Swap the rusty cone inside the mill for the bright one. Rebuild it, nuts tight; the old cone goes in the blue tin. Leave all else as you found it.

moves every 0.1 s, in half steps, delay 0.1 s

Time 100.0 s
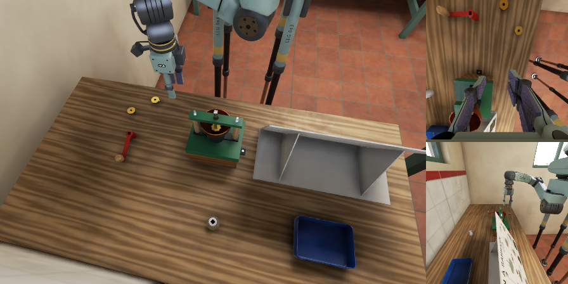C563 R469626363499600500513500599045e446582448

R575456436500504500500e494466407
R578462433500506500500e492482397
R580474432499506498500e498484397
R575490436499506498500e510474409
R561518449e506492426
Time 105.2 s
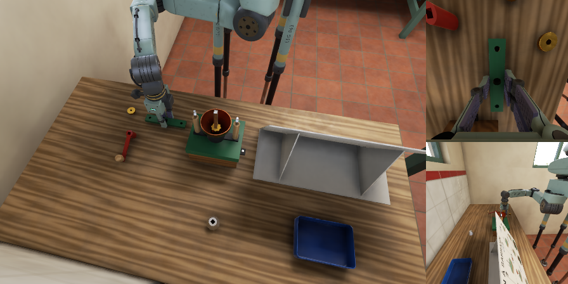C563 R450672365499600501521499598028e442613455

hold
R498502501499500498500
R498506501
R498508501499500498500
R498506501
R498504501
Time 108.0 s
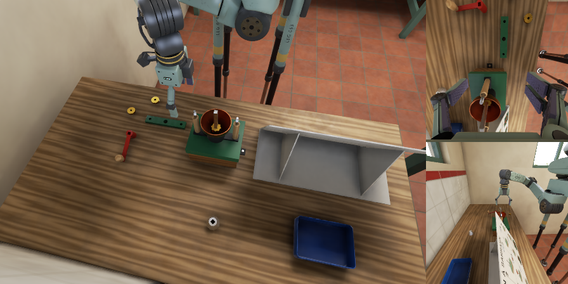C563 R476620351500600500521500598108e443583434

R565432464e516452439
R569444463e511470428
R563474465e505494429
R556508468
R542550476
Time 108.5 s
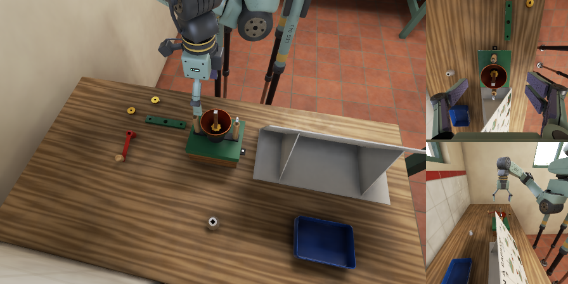C563 R492612343500600500521500598108e446576416

R530578483e491524478
R516586491e487530490
R507578497e488532496
R502564499e489528500
R500546500e492520501
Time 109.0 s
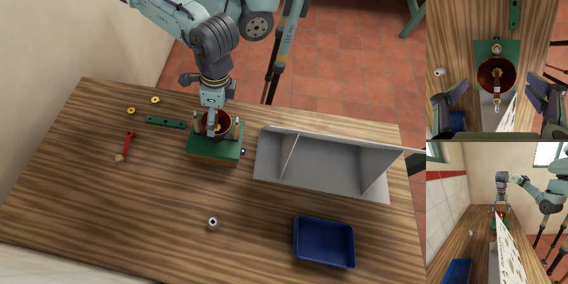C563 R496632340500600500521500598108e444583412

R500530500
R498520501
R500510500
hold
R500500500
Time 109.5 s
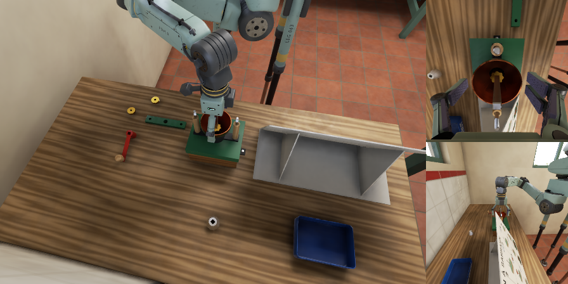C563 R496637340500600500521500598108e443586412

R500500500500500500475
hold
hold
hold
hold
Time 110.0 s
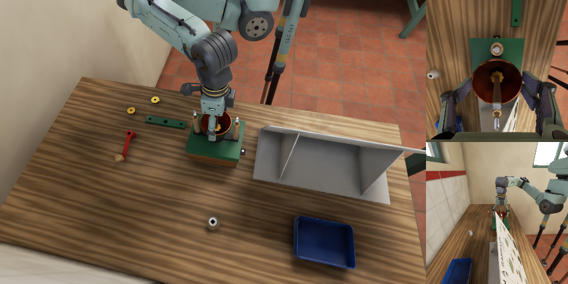C563 R496637340500600500521500598089e443586412

hold
hold
hold
R498484501
R498468501
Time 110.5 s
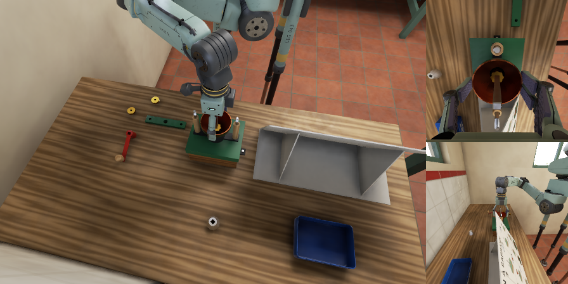C563 R496636340500600500521500598089e443585413

R500448500e508476503
R502432499e512468502
R502426499e513466501
R500428500e513470499
R500428500e514468498
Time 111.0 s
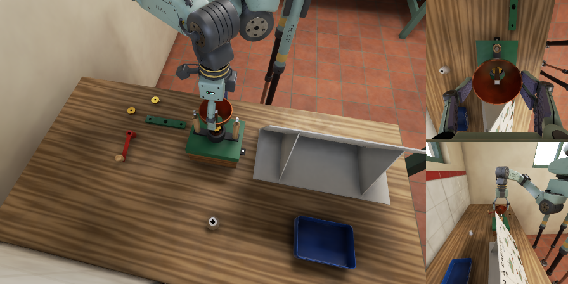C563 R496619340500600500521500598089e446578413

R500432500e514472496
R498440501e512476497
R493450499e510482498
R469466493e502494506
R441482488e494508511
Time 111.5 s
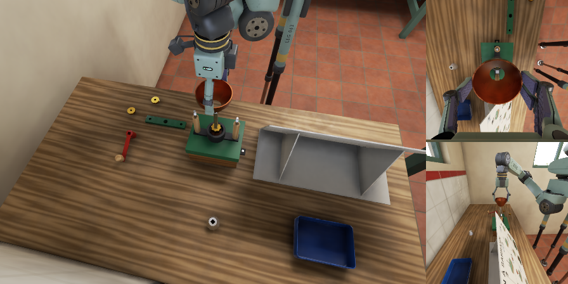C563 R493604340500600500521500598089e448572413

R416502485e486522514
R404522482e483532516
R404540484e480540515
R411554483e480542515
R418568484e482544514
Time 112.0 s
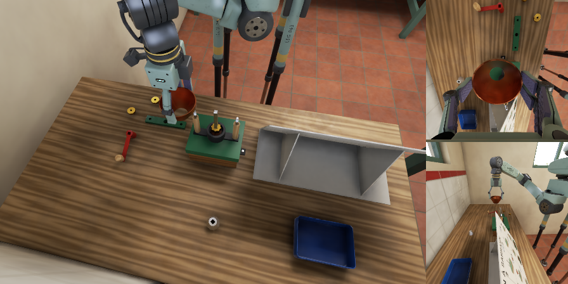C563 R469612335501600500521499598089e444581416

R427578487e488530518
R442584490e492516523
R449592491e490526517
R460598493e486546512
R470602495e486552508
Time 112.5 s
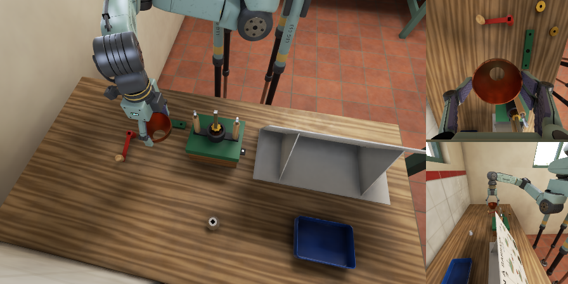C563 R453636332501600500521499598089e440591420

R479602496e488550507
R486596497e491546504
R493582499e493538505
R497564499
R500542500
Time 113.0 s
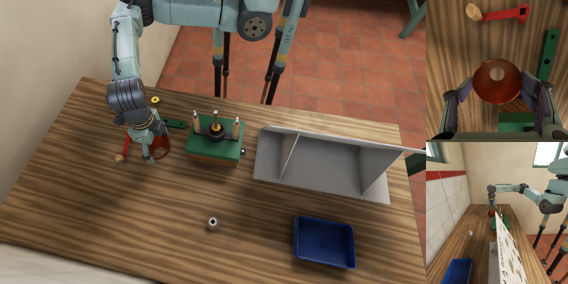C563 R449661332500600500521500598089e438603421

R502524499
R500510500
R500500500
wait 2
R500502500
R500506500
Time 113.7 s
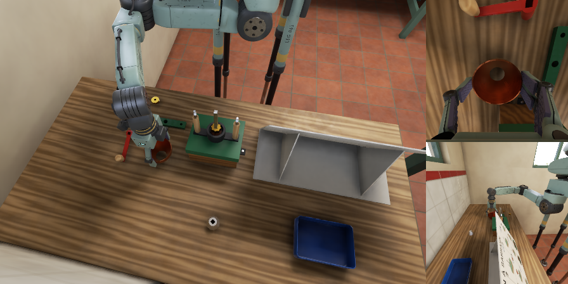C563 R449664331500600500521500598089e438605421

R502508499
R503506501
hold
R500502500500500500519
R500500500
